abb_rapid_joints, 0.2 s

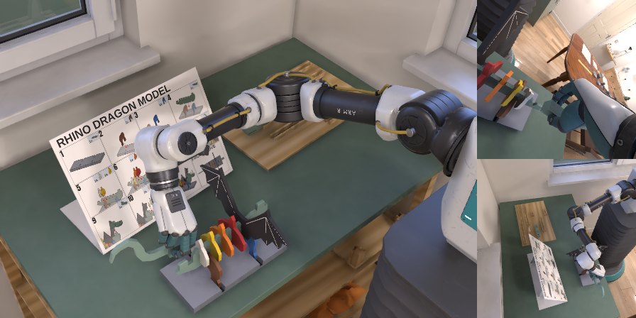R joints 8 69 97 102 -81 -82, 407 -447 160, 20 -5 -98, 11 99 -3, 19, tips 15 27 124, 24 61 125, 7 61 125, -10 43 56, -22 42 51. Torso joints 377. Base. Camera 823 198 1152, -48 -53 -70, -76 65 3
MoveAbsJ [7.7,69.3,96.8,102.1,-81.1,-81.5], vmax, fine, tool0;
g_MoveTo 18.9;
Set_thumb [14.9,27.1,124.1];
Set_index [23.9,61.1,125.2];
Set_middle [6.6,60.9,124.8];
Set_ring [-10.0,43.5,55.7];
Set_little [-22.1,41.5,50.5];
Set_torso [377.0];
Set_base [0.0,0.0,0.0];

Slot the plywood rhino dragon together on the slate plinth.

MoveAbsJ [7.1,67.4,96.1,102.6,-82.4,-86.3], vmax, fine, tool0;
g_MoveTo 4.4;
Set_thumb [15.8,43.7,119.2];
Set_index [22.7,54.0,123.1];
Set_middle [6.0,51.3,120.3];
Set_ring [-10.2,43.7,55.6];
Set_little [-21.6,41.5,50.9];
Set_base [0.1,0.0,0.0];
